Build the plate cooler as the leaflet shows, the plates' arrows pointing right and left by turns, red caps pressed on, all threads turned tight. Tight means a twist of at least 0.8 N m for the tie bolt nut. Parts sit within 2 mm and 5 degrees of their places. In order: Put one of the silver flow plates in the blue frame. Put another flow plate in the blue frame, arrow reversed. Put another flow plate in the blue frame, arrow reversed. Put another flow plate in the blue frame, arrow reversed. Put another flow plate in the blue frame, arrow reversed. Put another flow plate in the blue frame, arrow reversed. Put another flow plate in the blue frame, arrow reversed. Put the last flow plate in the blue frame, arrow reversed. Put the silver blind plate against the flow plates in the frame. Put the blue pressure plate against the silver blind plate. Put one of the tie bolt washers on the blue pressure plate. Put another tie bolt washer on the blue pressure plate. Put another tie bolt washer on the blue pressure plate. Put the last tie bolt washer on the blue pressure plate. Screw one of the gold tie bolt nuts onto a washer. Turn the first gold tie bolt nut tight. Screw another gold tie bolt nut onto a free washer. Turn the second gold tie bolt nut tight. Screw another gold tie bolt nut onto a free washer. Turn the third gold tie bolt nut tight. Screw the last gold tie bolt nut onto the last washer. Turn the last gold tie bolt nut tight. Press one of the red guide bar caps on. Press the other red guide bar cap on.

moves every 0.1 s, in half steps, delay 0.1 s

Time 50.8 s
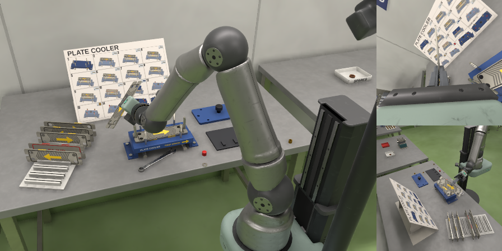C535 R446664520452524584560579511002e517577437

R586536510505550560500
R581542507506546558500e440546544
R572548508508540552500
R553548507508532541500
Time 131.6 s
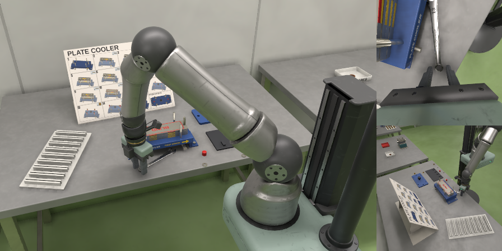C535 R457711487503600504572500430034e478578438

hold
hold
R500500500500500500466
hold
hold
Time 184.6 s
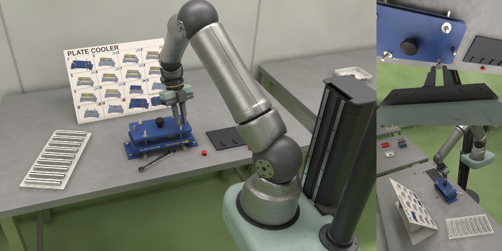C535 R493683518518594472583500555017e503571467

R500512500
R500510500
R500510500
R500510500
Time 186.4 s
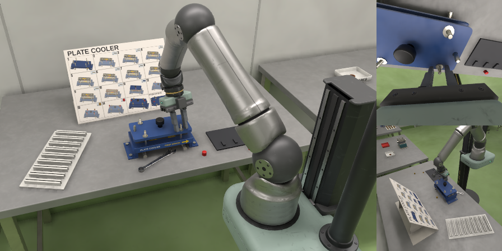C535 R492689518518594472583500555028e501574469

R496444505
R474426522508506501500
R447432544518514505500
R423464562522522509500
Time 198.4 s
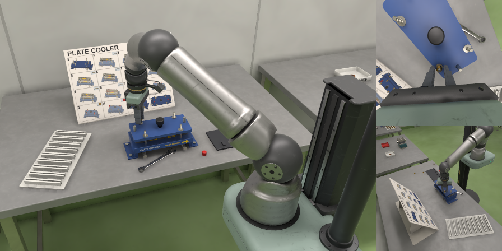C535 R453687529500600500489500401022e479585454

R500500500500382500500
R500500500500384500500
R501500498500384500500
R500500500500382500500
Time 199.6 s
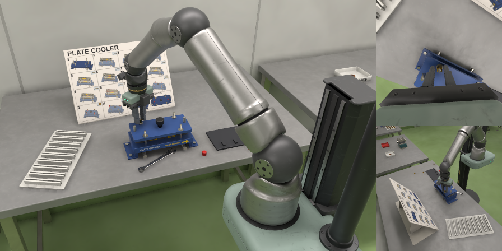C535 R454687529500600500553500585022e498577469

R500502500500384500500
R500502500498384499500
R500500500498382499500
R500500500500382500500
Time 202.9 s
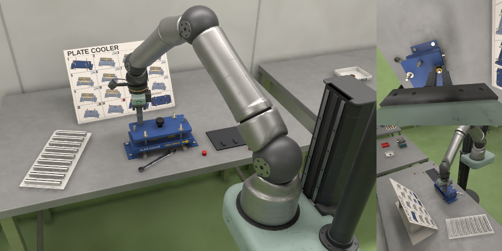C535 R454688529500600500496500600012e504577474

R498502499500616500500
R498502499500616500500e476502480
R498502499500616500500
R498502499500616500500
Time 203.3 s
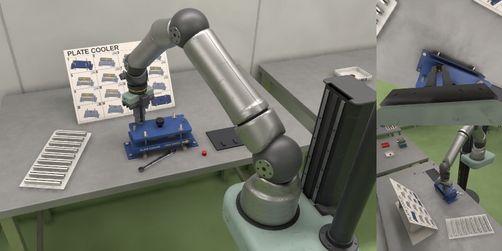C535 R454688529500600500576500566012e498577469

R498502499500616500500
R498502499500618500500
R500502500500618500500
R500502500500616500500
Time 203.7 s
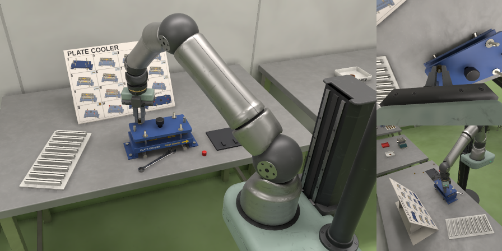C535 R454688529500600500598500481012e491579464

R500502500500616500500
R500502500500616500500
R500502500500616500500
R500502500500616500500
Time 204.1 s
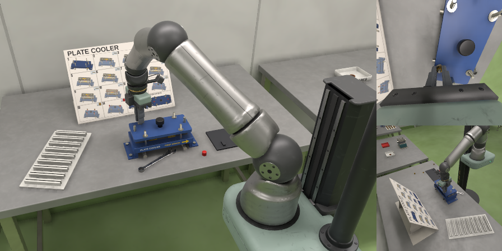C535 R454688529500600500547500412012e485581458

R500502500500616500500
R500502500500616500500
R500502500500618500500
R500500500500590500500
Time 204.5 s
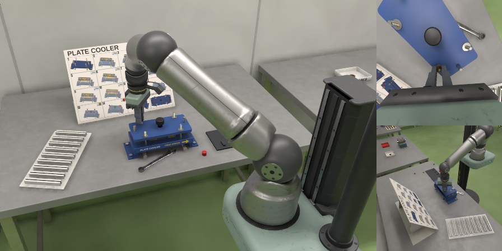C535 R454688529500600500460500408012e479586453

R500500500500542500500
hold
hold
R500500500500500500510
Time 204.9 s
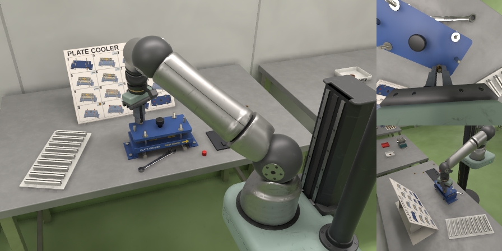C535 R454688529500600500435500424012e476588451

hold
hold
hold
R500500500500492500500
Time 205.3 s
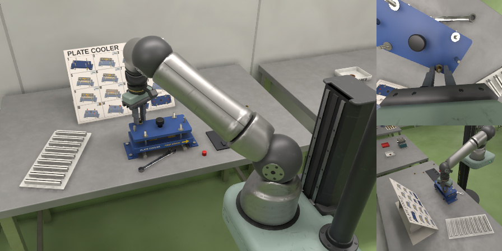C535 R454688529500600500435500424022e476588451

R500500500500450500500
R500500500500406500500
R500500500500386500500
R500500500500382500500
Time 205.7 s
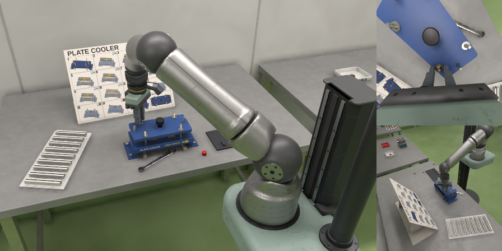C535 R454688529500600500478500403022e478586453

R500500500500384500500
R500500500500384500500
R500500500500382500500
R500500500500382500500
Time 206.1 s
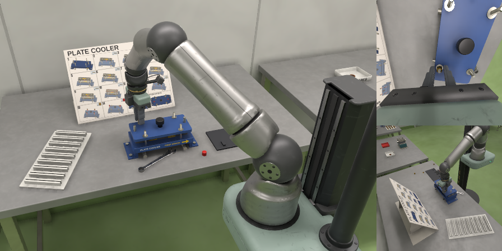C535 R453688529500600500563500422022e484582458

R500500500500384500500
R500500500500384500500
R500500500500384500500
R501500498500384500500
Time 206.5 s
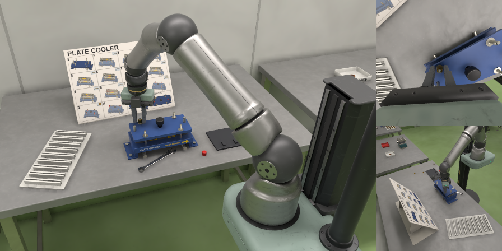C535 R453688529500600500600500501022e491579463

R500500500500384500500
R500500500500384500500
R500500500500384500500
R500500500500384500500
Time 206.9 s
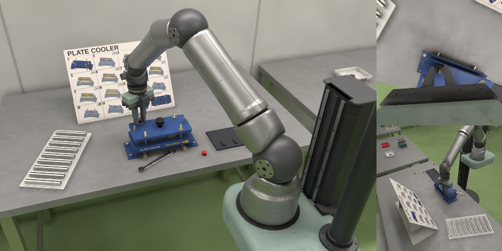C535 R453688529500600500562500578022e497577469

R500500500500384500500
R500500500500384500500
R502500501500384500500
R502500501500382500500
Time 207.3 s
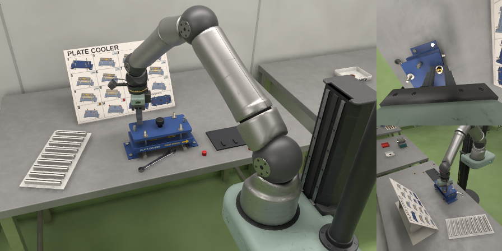C535 R453688529499600500478500597022e504577474

R500500500500382500500
R500500500500384500500
R500500500500384500500
R500500500500384500500
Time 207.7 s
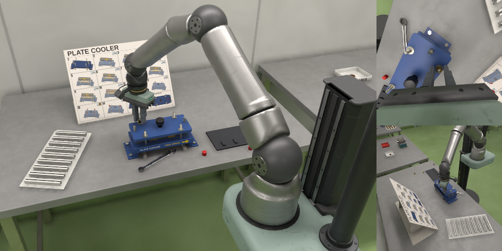C535 R454688529500600500410500543022e510578480

R500500500500384500500e532514529
R500500500500384500500
R500500500500384500500
R499502497500392500500
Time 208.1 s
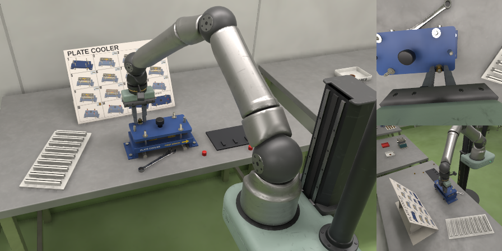C535 R454688529500600500410500456022e517581486

R500502500499434502500
R500500500500478500500
R500500500
R500500500500500500500
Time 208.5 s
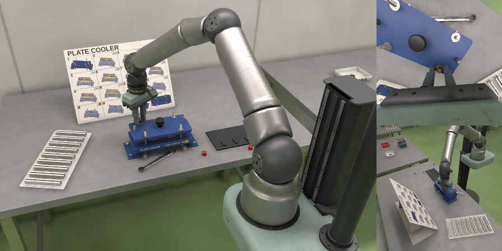C535 R453688529500600500435500424022e520582489

hold
R500500500
R498500499500500500478
hold
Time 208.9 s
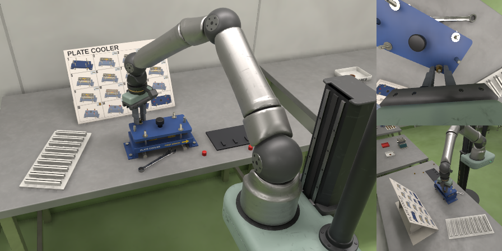C535 R453688529500600500435500424022e520582489

hold
hold
R500500500500508500500
R500500500500550500500
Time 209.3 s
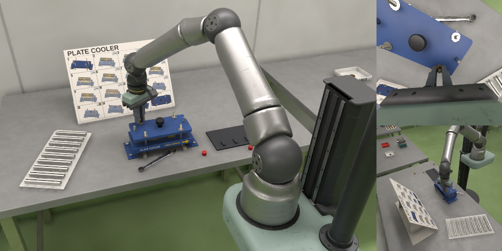C535 R454688529500600500435500424012e520582489

R501500498500594500500
R501500498500614500500
R501500498500616500500
R499500497500616500500
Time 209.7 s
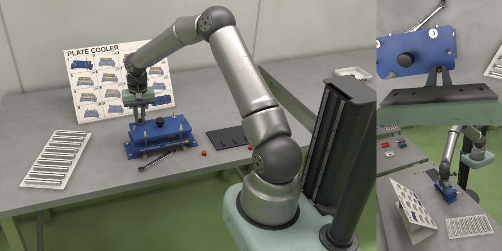C535 R454688529500600500401500485012e516580485

R499500497500616500500
R499500497498616499500
R498500499498618499500
R498500499500616500500
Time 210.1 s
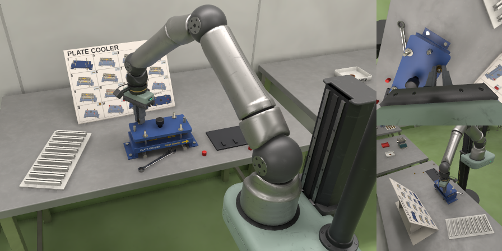C535 R454688529500600500427500568012e510578480

R498500499500616500500
R498500499500616500500
R498500499500618500500
R498500499500616500500
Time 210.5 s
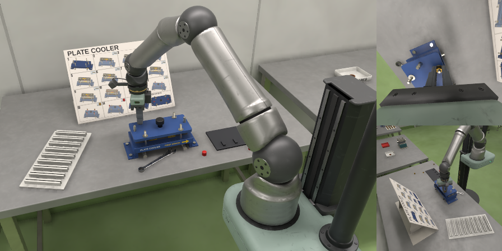C535 R454688529500600500507500600012e503577474

R498500499500616500500e476502480
R498500499500616500500
R498500499500616500500
R498500499500616500500
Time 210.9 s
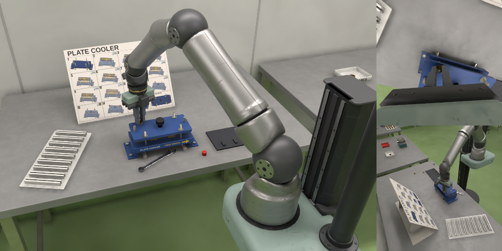C535 R454688529500600500582500557012e497577469

R498500499500618500500
R500500500500616500500
R500500500500616500500
R500502500500616500500
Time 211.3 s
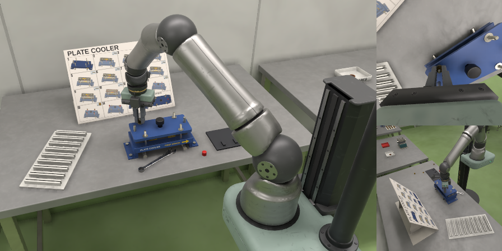C535 R454688529500600500596500471012e490579463

R500502500500616500500
R500500500500616500500
R500500500500616500500
R500502500500618500500
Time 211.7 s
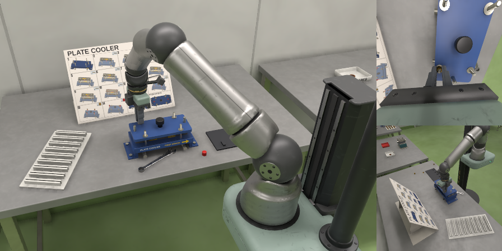C535 R454688529500600500537500407012e484582458

R500500500501618498500
R500500500501616498500
R500500500500608500500
R500500500500566500500
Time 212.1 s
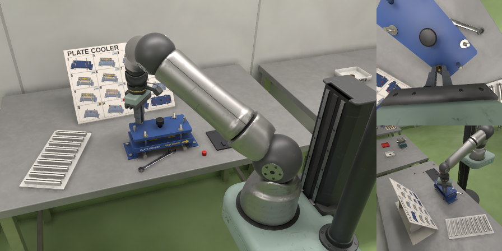C535 R454688529500600500451500413012e478587453

R500500500500522500500
R501500498500504500500
hold
R501500498500500500510
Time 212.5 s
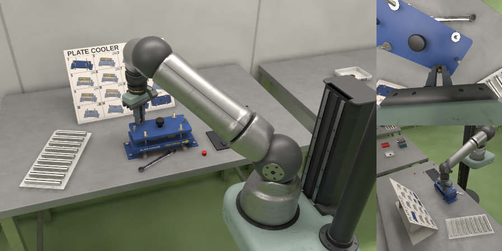C535 R454688529500600500435500424012e476588451

hold
hold
hold
R499500502500490500500
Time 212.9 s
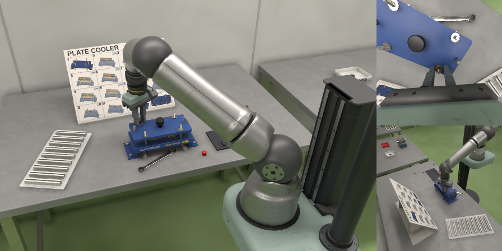C535 R454688528500600500435500424022e476588451

R499500502500450500500
R500500500500406500500
R500500500500386500500
R500500500500384500500
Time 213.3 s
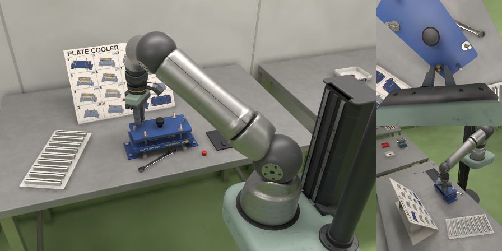C535 R454688529500600500478500402022e478586453

R500500500500384500500
R503500499500384500500
R500500500500384500500
R500500500500382500500
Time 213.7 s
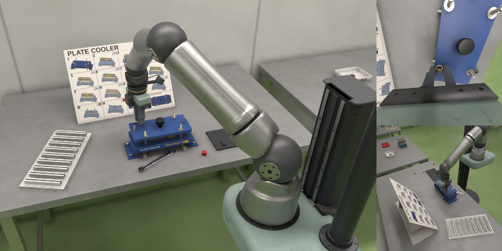C535 R454688529500600500562500422022e484582458

R500500500500382500500
R500500500500384500500
R500500500500384500500
R500500500500384500500
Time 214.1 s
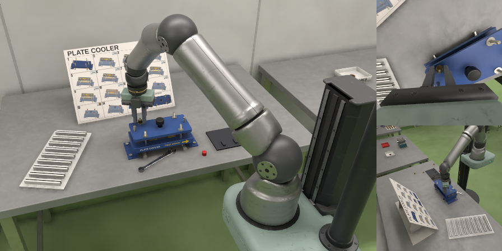C535 R453688529500600500600500500022e491579463

R500500500500384500500
R499500502500384500500
R500500500500384500500
R500500500500384500500
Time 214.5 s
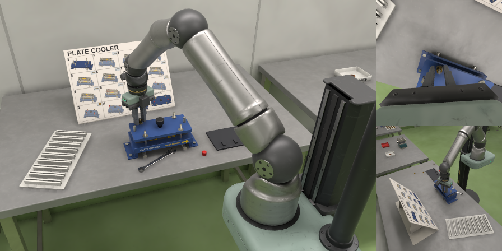C535 R454688529500600500562500578022e497577469

R500500500500384500500
R500500500500384500500
R500500500500384500500
R501500498500384500500
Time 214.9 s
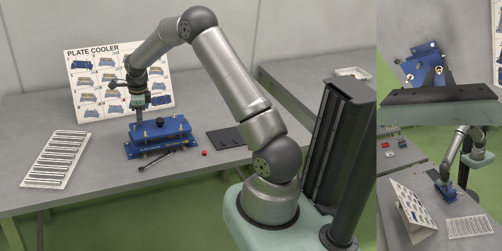C535 R453688529500600500477500597022e504577474

R500500500500384500500
R500500500500384500500
R500500500500384500500
R500500500500384500500
